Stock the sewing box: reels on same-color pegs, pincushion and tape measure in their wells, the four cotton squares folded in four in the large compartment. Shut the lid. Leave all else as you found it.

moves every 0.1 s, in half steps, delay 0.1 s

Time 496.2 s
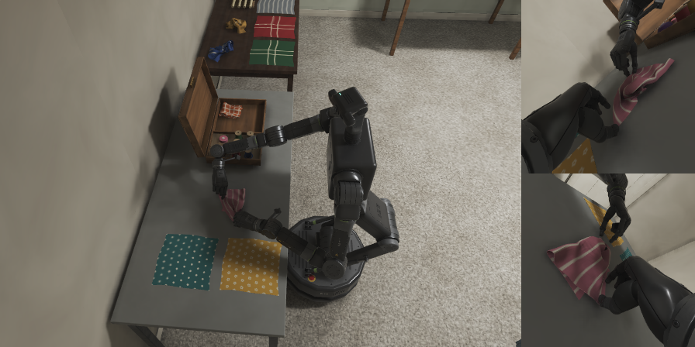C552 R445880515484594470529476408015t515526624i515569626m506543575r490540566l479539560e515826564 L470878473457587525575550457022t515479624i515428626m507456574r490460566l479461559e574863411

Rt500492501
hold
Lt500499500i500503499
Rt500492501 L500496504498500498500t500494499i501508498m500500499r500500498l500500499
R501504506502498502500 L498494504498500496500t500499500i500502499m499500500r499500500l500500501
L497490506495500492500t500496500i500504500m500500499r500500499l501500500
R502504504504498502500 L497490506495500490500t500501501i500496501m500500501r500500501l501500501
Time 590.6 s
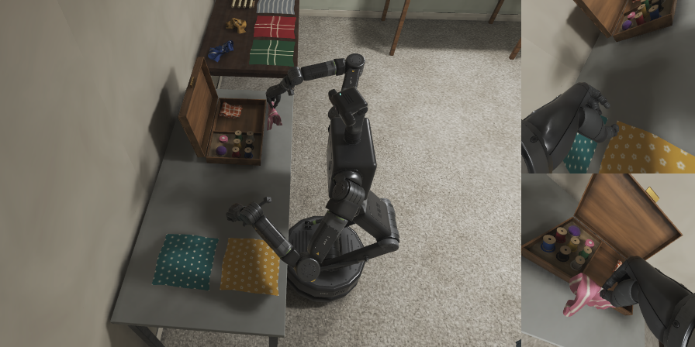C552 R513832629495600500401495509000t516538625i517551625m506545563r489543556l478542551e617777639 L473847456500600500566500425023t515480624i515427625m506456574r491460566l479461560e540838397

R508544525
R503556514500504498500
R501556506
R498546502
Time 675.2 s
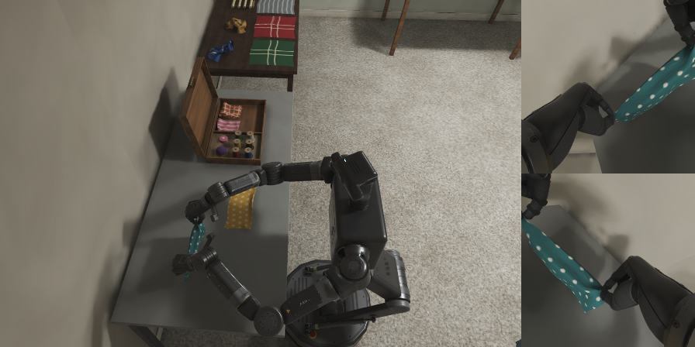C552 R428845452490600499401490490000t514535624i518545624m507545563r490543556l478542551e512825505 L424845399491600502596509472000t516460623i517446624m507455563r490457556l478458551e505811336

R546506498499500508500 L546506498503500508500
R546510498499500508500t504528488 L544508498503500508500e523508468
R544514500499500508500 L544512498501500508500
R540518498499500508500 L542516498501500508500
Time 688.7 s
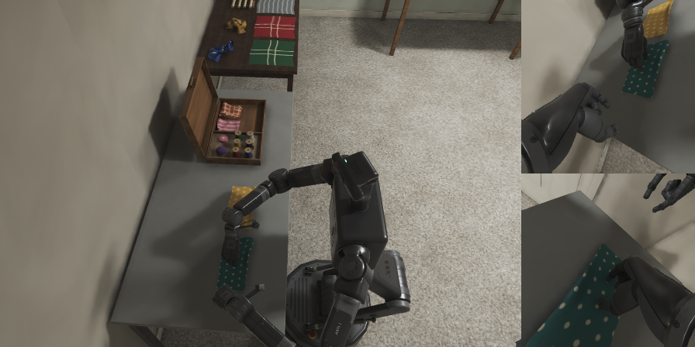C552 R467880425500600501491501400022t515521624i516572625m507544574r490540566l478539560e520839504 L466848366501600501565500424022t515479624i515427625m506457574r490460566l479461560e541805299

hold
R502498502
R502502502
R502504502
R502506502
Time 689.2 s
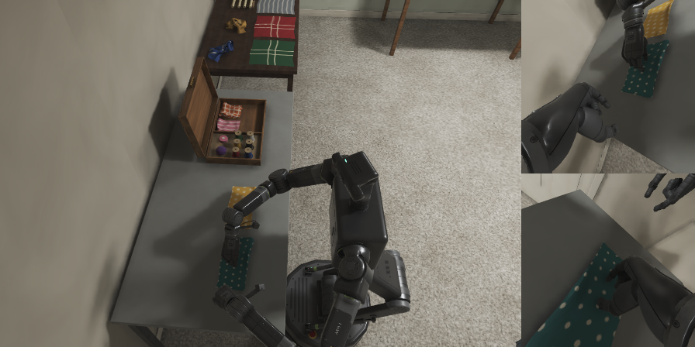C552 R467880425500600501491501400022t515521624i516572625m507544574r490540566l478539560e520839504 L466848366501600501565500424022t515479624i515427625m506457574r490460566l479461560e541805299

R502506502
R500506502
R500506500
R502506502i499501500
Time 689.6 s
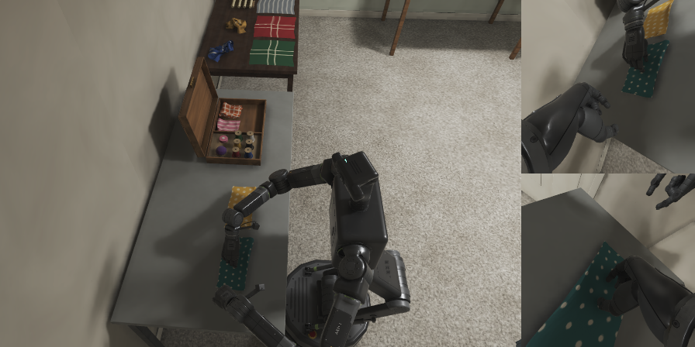C552 R467882425500600501491500400023t516520624i516572625m507544574r490540566l478539560e520840504 L466847367501600501565500424022t515479624i515427625m506457574r490460566l479461560e541805299

R502508502t499500500
Rt499501500
R500506502
L500498500
hold
Ri499502500
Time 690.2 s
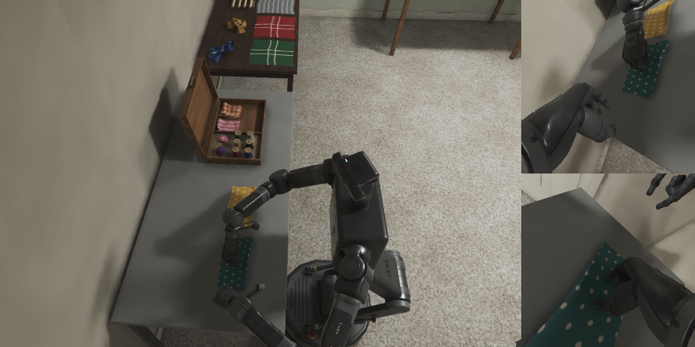C552 R467882425500600501491501400023t515520624i515572625m507544574r490540566l478539560e520840504 L466847366501600501565500424022t515479624i515427625m506457574r490460566l479461560e541805299

Rt499502500
hold
Ri500502500
hold
Rt499502500i500502501
Ri500502501
Rt500505500i501498500l501500499
R502506502502500500500t501507499i501494499m500500497r500500497l501500497
Rt500505499i500496499
Rm500500497r500500497l500500497
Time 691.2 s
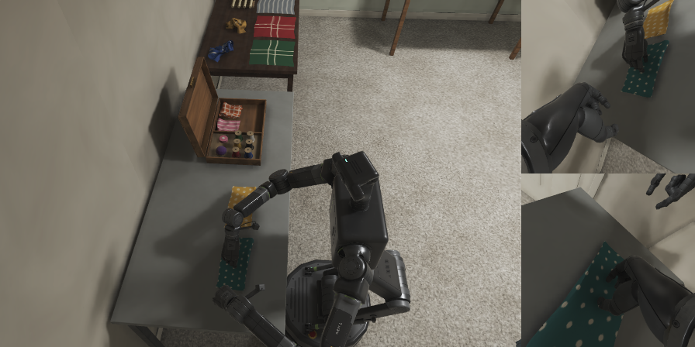C552 R467882424499600501491501400018t515524624i516570625m507544572r490540564l479539558e520839503 L466848366501600501565500424022t515479624i515427625m506457574r490460566l479461560e541805299

Rt499500500m500500498
R503506506t500499500i500501500
Ri500501501m499500500l500500501
Rm500500501r500500501
Rm500500502
Rr500500502l500500501
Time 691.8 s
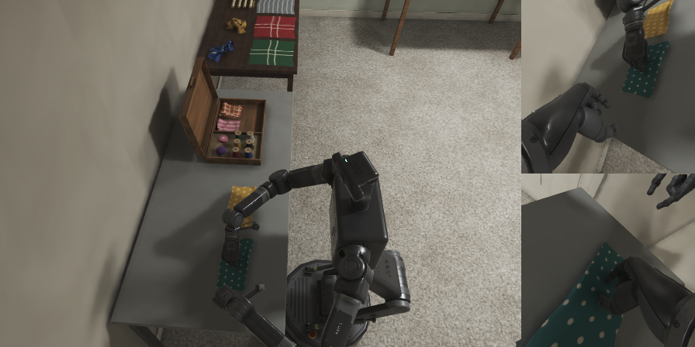C552 R467882424499600501491501400017t515525624i515569625m506543572r490540564l478539557e520839504 L466847366501600501565500424022t515479624i515427625m506457574r490460566l479461560e541805299

Rt500499501
Rt500502500i500499500m500500501
Rt501511498i501490498m500500499r500500499
Rt502520494i503480494m500500497r500500497l501501498
Rt502526492i504474491
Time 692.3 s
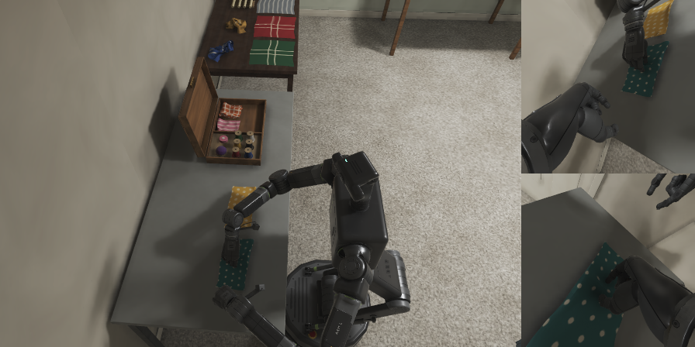C552 R467882424499600501491501400003t516534622i516561623m507543570r490540563l479540557e520840504 L466848366501600501565500424022t515479624i515427625m506457574r490460566l479461560e541805299

Rt502519493i503480492m500500497r500500497l501501498
R502502504t501515495i502486495m500500497r500500497l500500498
R502504502t501515494i502485494m500500497l500500498
Rt501516494i502484494m500500497r500501497l500500498
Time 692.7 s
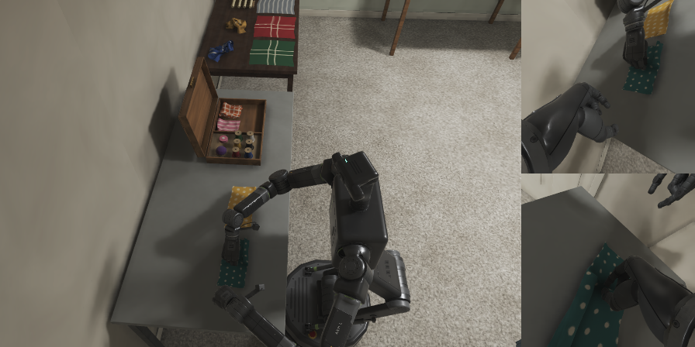C552 R467882425500600501491501400000t516540621i517555622m507543567r490540559l479540554e520840504 L466847366501600501565500424022t515479624i515427625m506457574r490460566l479461560e541805299

R500506504t502517493i503482493m500500497l500501498
R500506504t502518492i503482492m500501498l500501498
Rt502520492i504481491m500501498r499501498l500501498
hold
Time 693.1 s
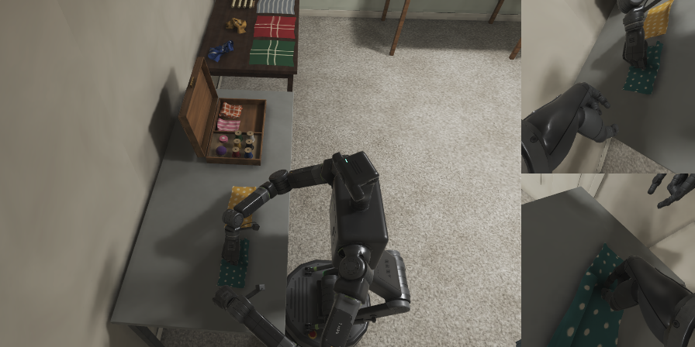C552 R467882424499600501491501400000t517541621i520554623m507544564r490541557l478542552e520840503 L466847366501600501565500424022t515479624i515427625m506457574r490460566l479461560e541805299

Rm500501499r500501499
Ri504481491r500502499
Rt504520492i504480491
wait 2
R500506504t504521491i504479490
hold
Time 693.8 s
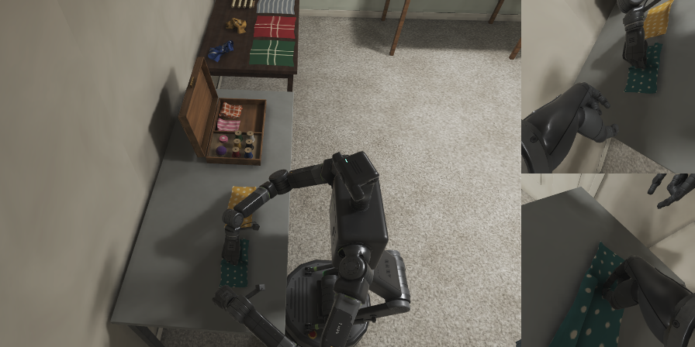C552 R467882425499600501491501400000t515541622i517554624m507545562r490543555l478542551e520840503 L466847366501600501565500424022t515479624i515427625m506457574r490460566l479461560e541805299

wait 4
R500500502
R500498504
R500492504t504522490i504478489
R502482504
R502472502
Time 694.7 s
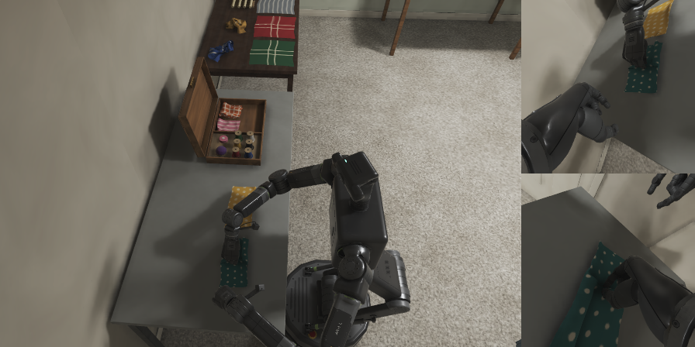C552 R467881425500600502491502400000t514541622i517554624m507545562r490543555l478542551e520839504 L466848366501600501565500424022t515479624i515427625m506457574r490460566l479461560e541805299

R502466502
R502466502
R502466500t504522490
R502472500
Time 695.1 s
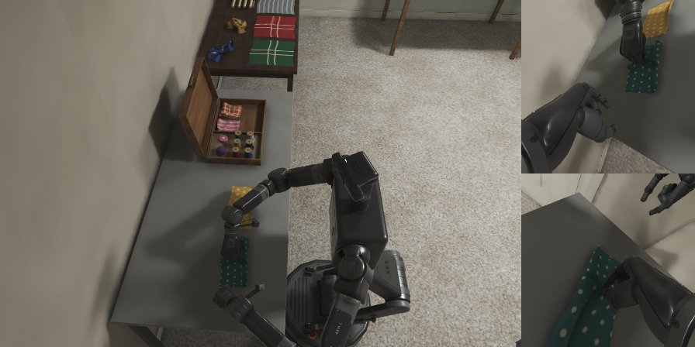C552 R467873425499600502491502400000t514541622i516555624m507545562r490543555l478542551e518837504 L466847366501600501565500424022t515479624i515427625m506457574r490460566l479461560e541805299

R502476502
R502482502
R502488502
R502494502
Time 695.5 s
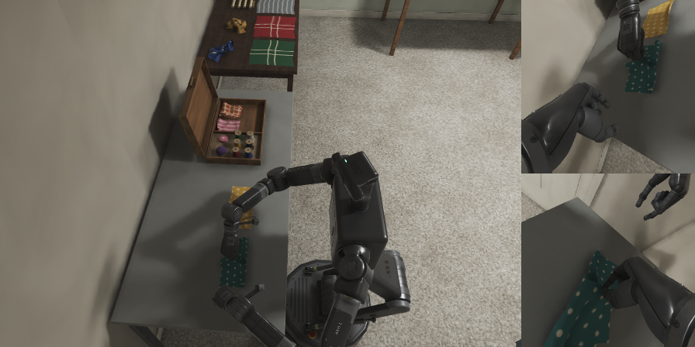C552 R467871425500600502491502400000t514542622i516554624m507545562r490543555l478542551e517835505 L466848366501600501565500424022t515479624i515427625m506457574r490460566l479461560e541805299

hold
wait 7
R502500502
R502504502
R502510502
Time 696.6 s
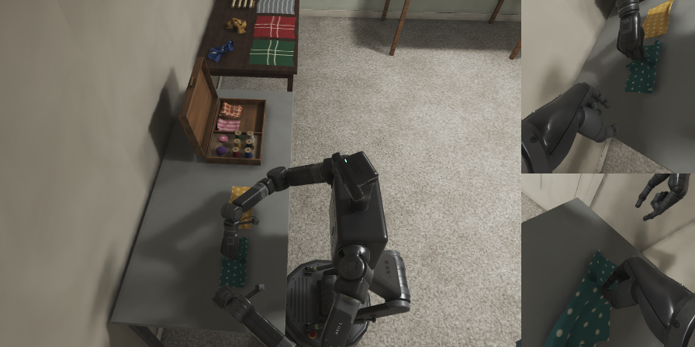C552 R467871425500600502491502400000t514542622i516554624m507545562r490543555l478542551e517836505 L466848366501600501565500424022t515479624i515427625m506457574r490460566l479461560e541805299

R502514500
R502518500498500498500
R502522500
R502524502
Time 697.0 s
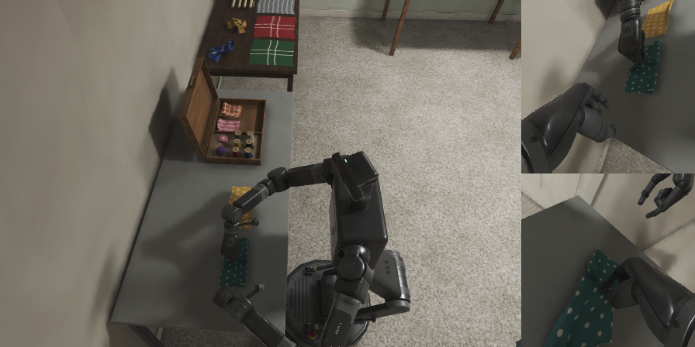C552 R467875425501600501491501400000t513542622i516554624m507545562r490543555l478542551e518837504 L466848366501600501565500424022t515479624i515427625m506457574r490460566l479461560e541805299

R502522502
R502518502
R502516502
R502512502
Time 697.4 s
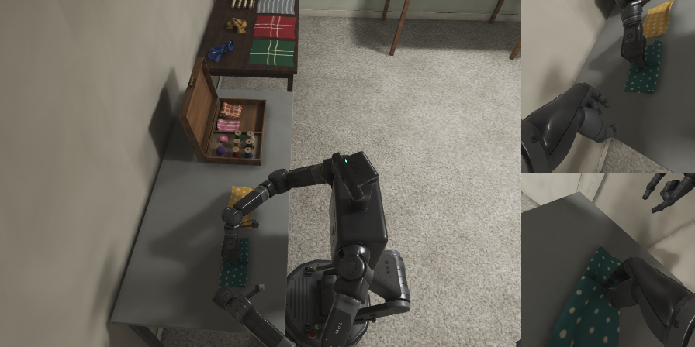C552 R467879425501600501491501400000t513542622i516554624m507545562r490543555l478542551e519839504 L466848366501600501565500424022t515479624i515427625m506457574r490460566l479461560e541805299

R502506502
hold
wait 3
R502500502
hold
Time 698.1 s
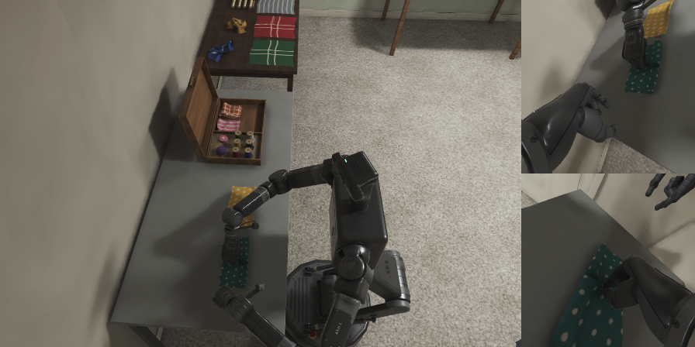C552 R467881425500600501491501400000t513542622i516554624m507545562r490543555l478542551e520839504 L466848366501600501565500424022t515479624i515427625m506457574r490460566l479461560e541805299

R502502502
hold
R502502500
hold
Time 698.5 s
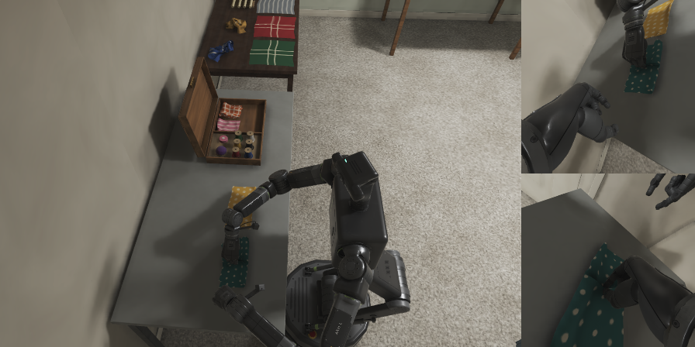C552 R467881425500600501491501400000t513542622i516554624m507545562r490543555l478542551e520840503 L466848366501600501565500424022t515479624i515427625m506457574r490460566l479461560e541805299

R500502502
hold
R502500502
hold
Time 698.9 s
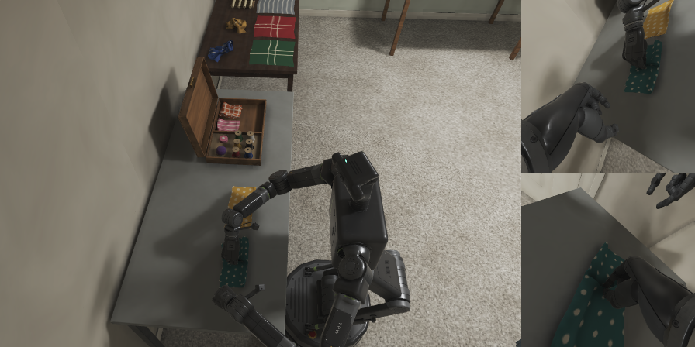C552 R467882424500600501491501400000t513542622i517554624m507545562r490543555l478542551e520840503 L466848366501600501565500424022t515479624i515427625m506457574r490460566l479461560e541805299

hold
Rt505520491i504478490
Rt504509496i502489495m500500502r500499502l500499501
Rt502485502i499512501m500498507r500498506l501499503
Rt502469502i498528501m500499510r500499506l501498507
Rt502467502i498532502m500499505r500498508l500499504
Rt501471500i499528500m499500502
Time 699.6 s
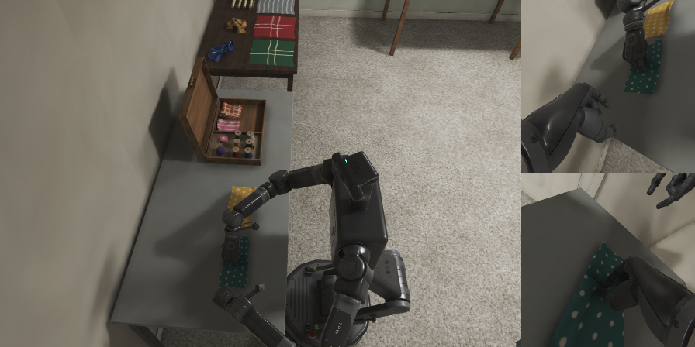C552 R467882424500600501491501400018t515524624i516570625m507544571r490542561l479540556e520840503 L466848366501600501565500424022t515479624i515427625m506457574r490460566l479461560e541805299

Rt501481499i500520499m499500503l500500502
Rt500497500
Rt499504501i500502500l501499503
Rt500515500i501486501m500500499r500500499l501500501
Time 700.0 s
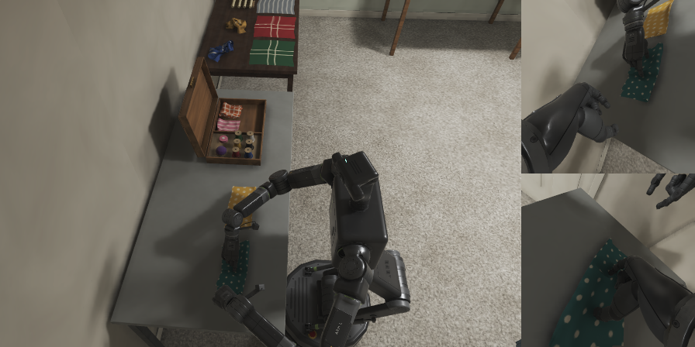C552 R467882425501600501491501400050t515504624i515593624m506544574r490540566l479539559e520840503 L466848366501600501565500424022t515479624i515427625m506457574r490460566l479461560e541805299

Rt501524499i501474500m501500497r500500497l500500498
R502502502t502531495i502466496l501500497
Rt501522496i502476496m500500497r500500497l501500497
Rt500511498i501488498m500500497r500500497l501501498
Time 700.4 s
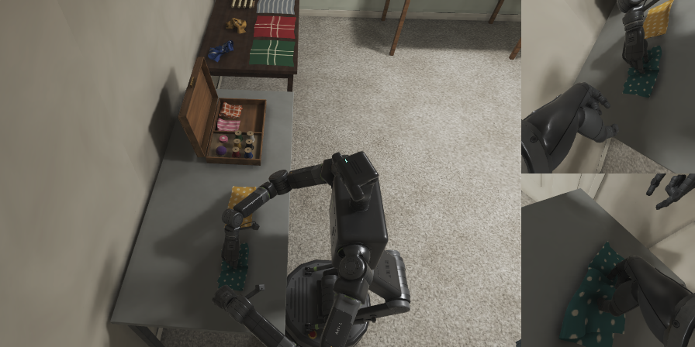C552 R467882424500600501491501400008t516530622i516564623m507544571r490540563l479539557e520840503 L466848366501600501565500424022t515479624i515427625m506457574r490460566l479461560e541805299

R500498502t500501501i500499501m500500497r500500497l500500498
Rt499497502i499502502m500500497r500500497l500500498
R502500502m500500497r500500497l500500498
Ri499502501r500501498
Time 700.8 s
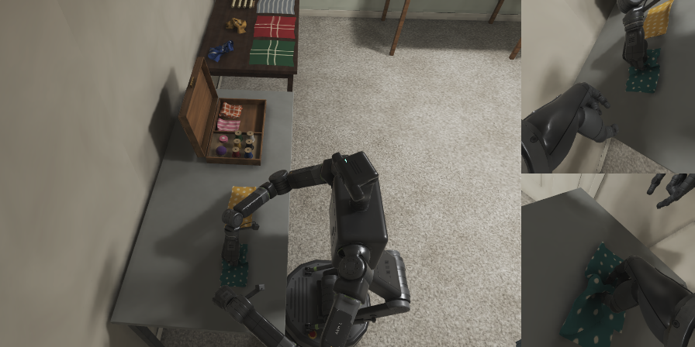C552 R467882424500600501491501400003t516534622i517559623m507544567r490540560l479540554e520840503 L466847366501600501565500424022t515479624i515427625m506457574r490460566l479461560e541805299

Rt500498501i499502501r500502500l500501500
Rt500497501i499503501m500500501l500500501
Rm500500503r500500502l500500502
Rt500497501m500500504r500500503l500499503
Ri500503501m500500504
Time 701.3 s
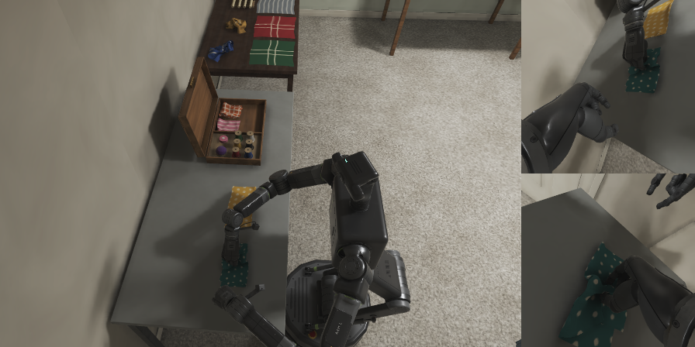C552 R467882424500600501491501400005t515533623i516561624m507543569r490541561l478540556e520840503 L466848366501600501565500424022t515479624i515427625m506457574r490460566l479461560e541805299

Rr500500503
Ri499503501m500500502l501500502
hold
R502500502i499503501m500500502
Rt500498501r500499501
hold
R500502502
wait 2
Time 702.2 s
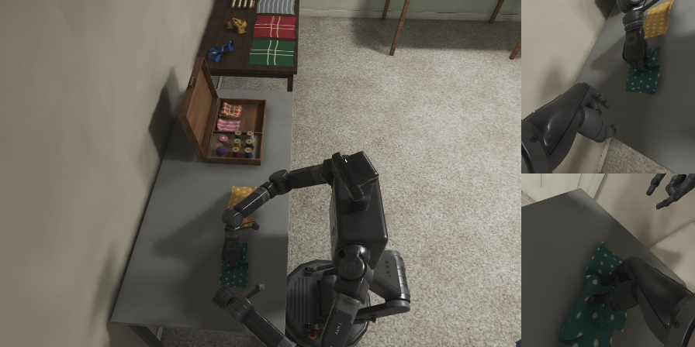C552 R467882424500600501491501400007t516531624i515562625m507543573r491540565l479539559e520840503 L466848366501600501565500424022t515479624i515427625m506457574r490460566l479461560e541805299

Rl500500501
hold
R502500502t500503499i501497499 L502498504t501494500i500506500
R502494502t500510497i501491497m500500498r499501498l500500498 L501502508t500489500i500511500
R502484502t501517495i503484495m500500497r500500497 L499506514t500495499i500505499
R502468502t501517494i502484494m500500497r500500497l501500497 L500512522502498498500t501484496i502515496m500500498r500499498l500500498
R502460504i502489496m500500497r500500497 L501516528504496498500t500498500i500503500m500499500r500499500l501500500
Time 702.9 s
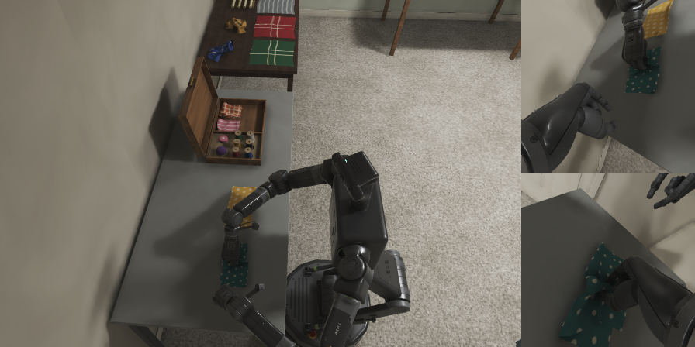C552 R467880425501600501491501400000t516539622i517554622m507543570r490540562l479539557e519839504 L466849368501600501566500424010t515471624i516435625m506457574r490460566l479461560e539806300

R500458504498504500500t501510497i501492497m500500497r500500497l501501498 L499522532504496498500t501494499i501507499m500500499r500500499l500500499
R501466508498510500500t501507498i501494498m500500497l500500498 L499524534504496496500t502485495i503516494m500500498r500500498l500500498
R499482512500518500500t501504499i501496499m500500497r500501497l500500498 L497524536504496496500t500502501i499499501m500500501r500500501l500500501
R497494514500522500500t500501500i500498500m500500497l500500498 L497524536504496496500t500496499i500504499m500500499r500500499l501500500
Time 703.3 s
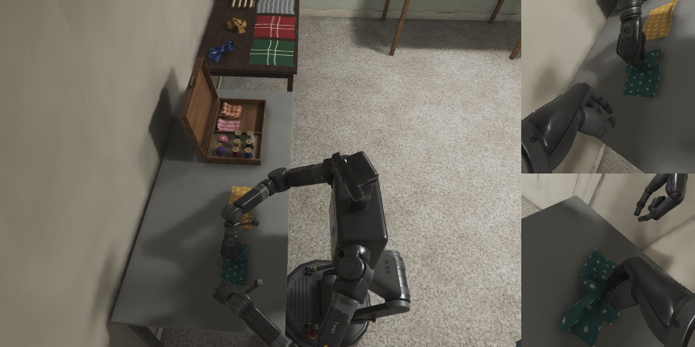C552 R467873426500600500484500401000t515539622i517555623m507544566r491540559l479540554e519837506 L465854375504600504568500427000t516460622i518447623m506457572r490460564l478461558e536810303

R497500514500522500500t500500501i500500501m500501498 L497524536504496498500t499508503i498491503m500500502r500500502l500500502
R497500514500522500500t500499501i499502501r499502500l500501499 L499524534504496498500l500500501
R497500514500524500500m499500502r499501501l500501501 L499524536504496496500t499507502
R497500514500524502500m499500503r500500502l500500502 L497524536504496496500
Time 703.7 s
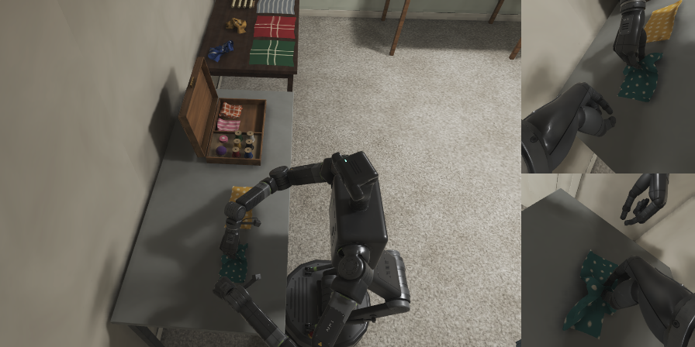C552 R466873428501600500470501405000t515538623i516556624m507544564r490542558l479540552e521839509 L465859382507600506570500428003t515466624i516440625m506456574r490460566l479461560e532813306

R499500514500522502500t500499501i500501501m500499504r500499503l500499503 L497524536504496498500i499499500
R499500514498522500500t500498501i500501501m500500504r500499503 L497524536504496498500
R498500516498522500500r500499503l501499502 L497522536504494498500
R498500516500522500500t500500499i500499500m500500503l501500502 L498520538502494498500
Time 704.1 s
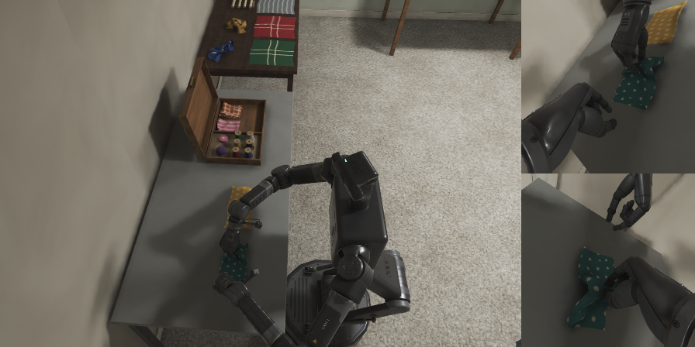C552 R465873431500600500455500411000t515537624i516558625m506544569r490541561l478540556e524840512 L464865389509599509572500430006t515468624i515439625m506456574r490460566l479461560e528817310

R497498514500522500500t500501500r500500502 L497520536502494498500
R497498514500524500500m500500502r500500502 L497522536502494498500
R497500514500524502500l500500501 L498522538502494500500
R499500514500522502500 L499520536502494500500
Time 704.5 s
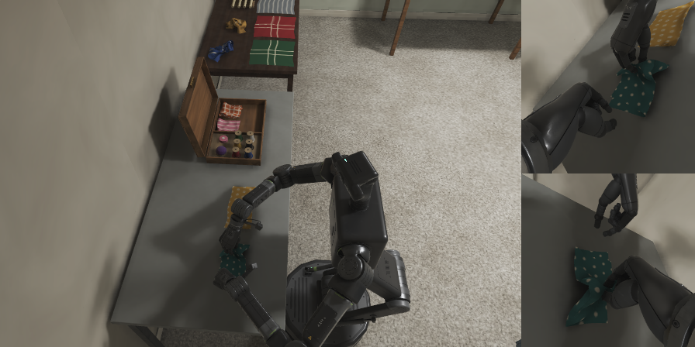C552 R464874434500600500441500419000t515537624i516557625m506544572r490541564l479540557e526842513 L463869396511599511575500434006t515468624i515439625m506456574r490460566l479461560e525821315

R499498512500518500500m500500501 L499516530502494500500
R499498510500514500500l500500501 L498512524e489506513
R501500506500508500500 L500508516500496500500
R502500504500504500500r500500501 L501502508500498500500
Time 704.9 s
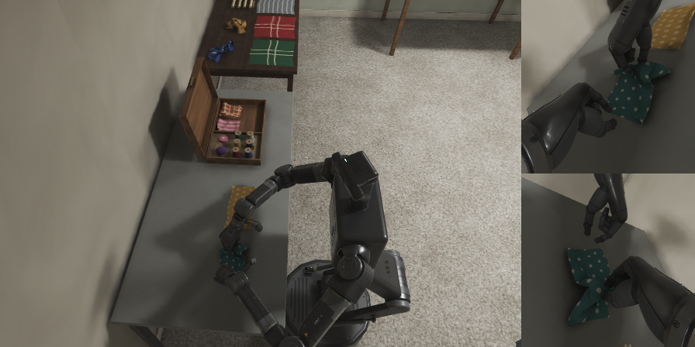C552 R464874436500600500431500427000t515537624i516557625m506544573r490541564l478539558e527843514 L462873402510599513577500437006t515468624i515439625m506456574r490460566l479461560e523823318

L502498504
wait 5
L502496502
hold
hold
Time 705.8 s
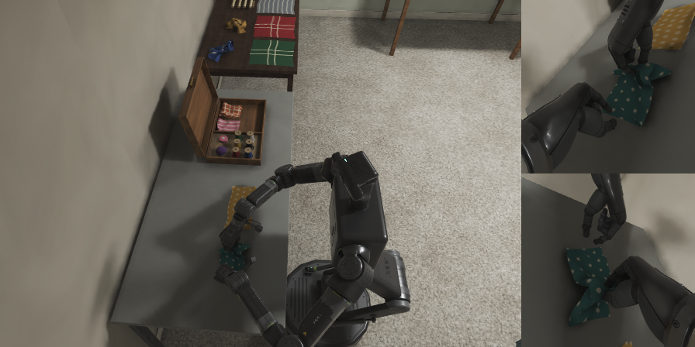C552 R464874436500600500431500428000t515537624i516557625m506544573r490541565l478539559e527843514 L462873403511599513577500437006t515468624i515439625m506456574r490460566l479461560e523823318

hold
R502500500t500498500i500502500
R502504500t500492501i499508501m500500501
R502512502t500485500i499515500r500500501l501500501
R502516502t500485500i499515500m500500501
R502514502
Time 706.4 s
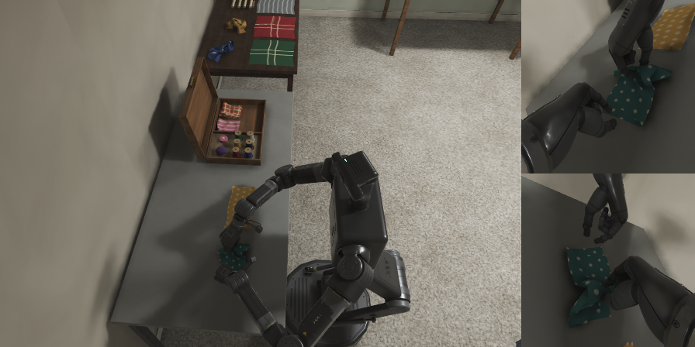C552 R464876436500600500431500428014t515527625i515567626m506544574r490540566l479539559e528844514 L462873403511599513577500437006t515468624i515439625m506456574r490460566l479461560e523823318

R500506502
R500502502t500498500
hold
R502498500
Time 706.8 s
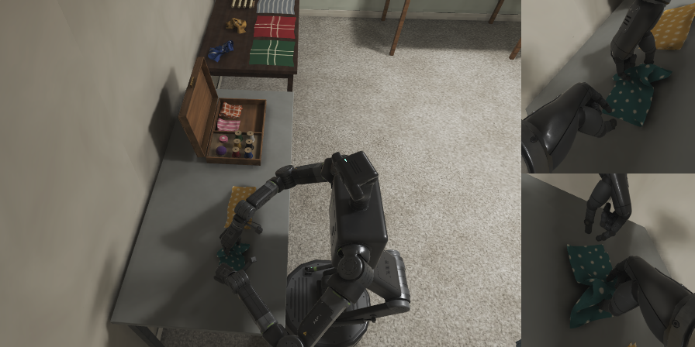C552 R464878436500600500431500428024t515520625i515574625m506544574r490541566l479539560e528844514 L462873403511599513577500437006t515468624i515439625m506456574r490460566l479461560e523823318

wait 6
R502498502
hold
hold
R502494502
R502490502
R502482502
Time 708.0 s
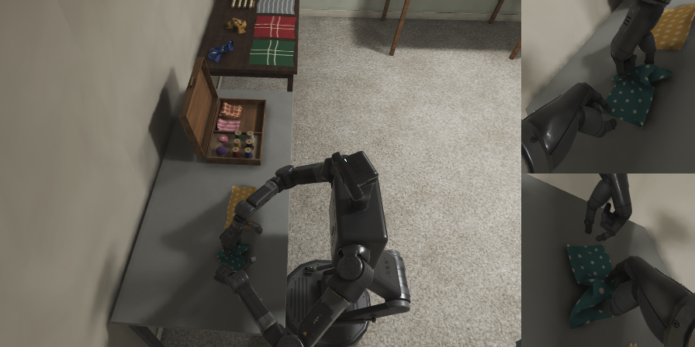C552 R464877436500600500431500428025t515519625i515574625m506544574r490541566l479539560e528844514 L462873403511599513577500437006t515468624i515439625m506456574r490460566l479461560e523823318

R502474502
R502468500
R502466500
R502468500
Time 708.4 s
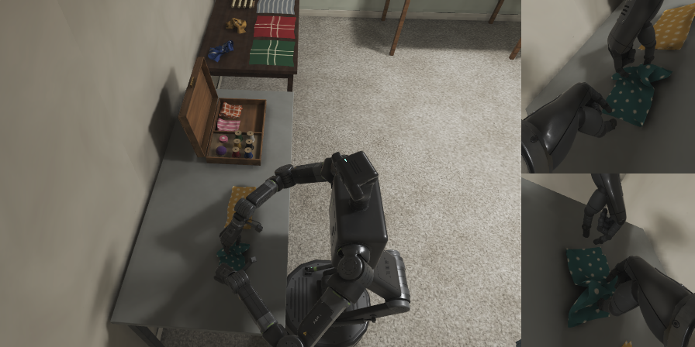C552 R464872436500600500431500428025t515519625i515574625m506544574r490541566l479539560e526842514 L462873403511599513577500437006t515468624i515439625m506456574r490460566l479461560e523823318

R500472502
R502480502
R502488502
hold
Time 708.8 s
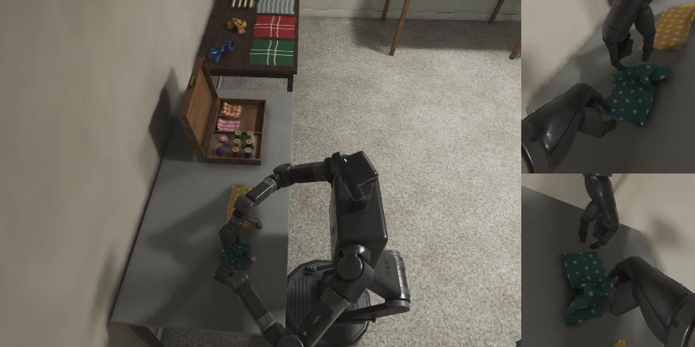C552 R464868436500600500431500428025t515519625i515574625m506544574r490541566l479539560e525841514 L462873403511599513577500437006t515468624i515439625m506456574r490460566l479461560e523823318

hold
hold
R502498502500502500500 L502498502
R503498506498504500500 L502498504
R505498510496508498500 L503498508500498500500
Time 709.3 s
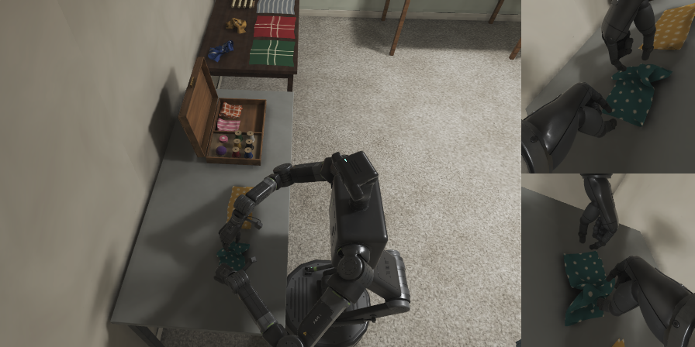C552 R464867436500600499430500429025t515519625i515574625m506544574r490541566l479539560e525841514 L462873403511599513577500437006t515468624i515439625m506456574r490460566l479461560e523824318

R506498516496512496500 L503498512
R508498517494516497500 L503498514500496500500
R508500519494518497500 L503498514
R508500521491520495500 L504498516500496500500
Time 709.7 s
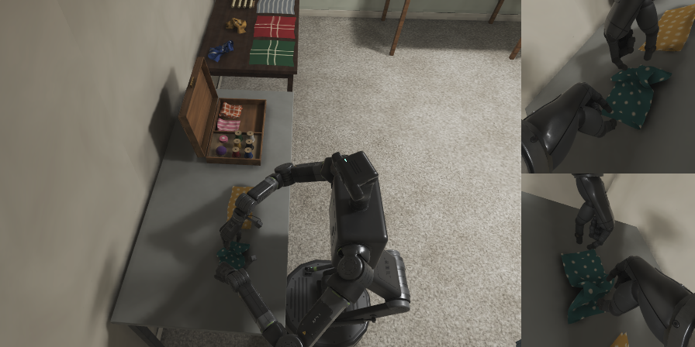C552 R465867439502600495423499437025t515519625i515574625m506544574r490541566l479539560e528842517 L463873405510599513579500438006t515468624i515439625m506456574r490460566l479461560e522824319

R508500521491518495500 L502500516
R508500521494518497500 L502500516500496500500
R508500519494518497500 L503500514
R508498519493518495500 L504498516500496500500
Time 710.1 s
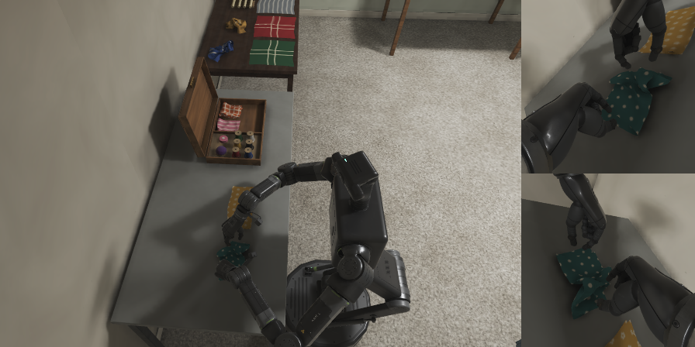C552 R466868443504599490416498446025t515519625i515574625m506544574r490541566l479539560e532844520 L463874408510599514580500440006t515468624i515439625m506456574r490460566l479461560e521825321

R508500521491520495500e516504517 L504498516
R508500521491520495500 L502498516500498500500
R508500519493518495500 L501498514500496500500
R508500519493518495500 L503498514
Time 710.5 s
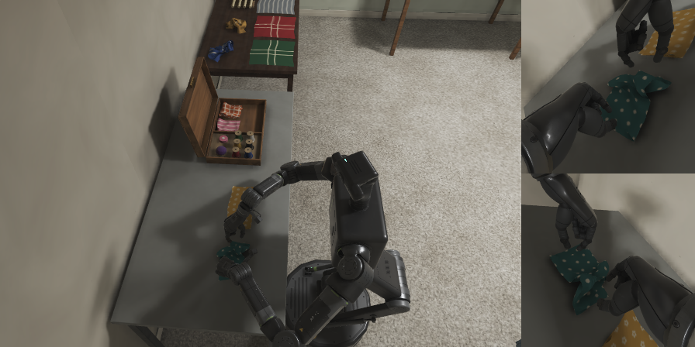C552 R468868447506598483409499460025t515519625i515574625m506544574r490541566l479539560e535846523 L463874411510598514582500442006t515468624i515439625m506456574r490460566l479461560e519827323

R508500519494518497500 L503500514500496500500
R508504517492518497500 L503504512
R509508511494518497500 L503508510
R507516505494518497500 L503512506
